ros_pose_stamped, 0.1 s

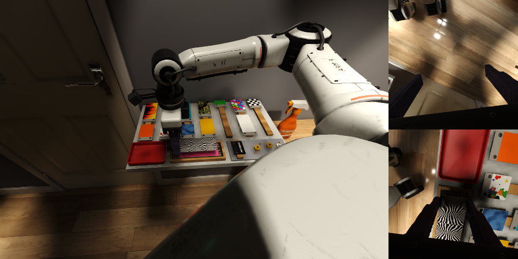R 415 -217 59, 0 0 -100, 81 -59 0, 55. L 405 245 254, 0 0 -100, 0 100 0, 128. Base. Head -40 46. Camera 131 -52 461, 53 -45 -72, -65 -76 0
right_pose: {position: {x: 0.4155, y: -0.2174, z: 0.0586}, orientation: {x: -0.892, y: -0.453, z: 0.001, w: 0.000}}
right_gripper: {position: 0.0554}
left_pose: {position: {x: 0.4053, y: 0.2453, z: 0.2544}, orientation: {x: 0.000, y: 1.000, z: 0.000, w: 0.000}}
left_gripper: {position: 0.1280}
base: {forward: 0.0000, left: 0.0000, turn_left: 0.000}
head: {pan: -0.706, tilt: 0.801}

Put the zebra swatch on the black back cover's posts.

right_pose: {position: {x: 0.4153, y: -0.2174, z: 0.0377}, orientation: {x: -0.892, y: -0.452, z: 0.000, w: 0.000}}
right_gripper: {position: 0.0444}
